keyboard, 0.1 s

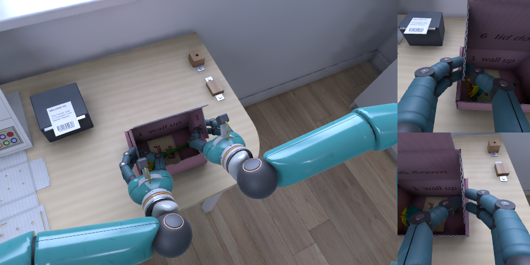R 77 624 340, -33 60 72, 91 -1 42, 5, tips 0 -12 145, 12 10 147, -12 9 147. L -73 633 269, -35 47 81, 92 -1 40, 0, tips 0 7 145, 12 -6 147, -12 -7 146. Base. Camera 746, 9 88 47, 99 -11 0

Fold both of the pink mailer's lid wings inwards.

R> d3 r5 s6 k1 z33 thumb 0 -4 0 index 0 4 0 middle 0 5 -1
